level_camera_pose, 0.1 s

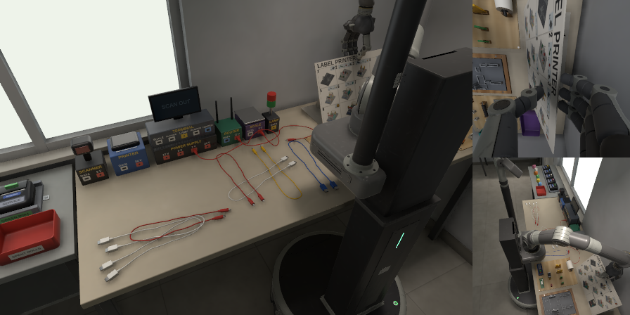R 546 534 1416, 0 100 0, -40 0 92, 28, tips 0 -26 176, 30 25 178, 0 25 178, -30 25 179. Base. Camera 816, -1 63 78, 100 2 0
R636634604500600500460500592028t500500500i500500500m500500500r500500500 B500500500

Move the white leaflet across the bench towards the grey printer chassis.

R636629603500600500460500592029t500499500i500499500m500499500r500501499
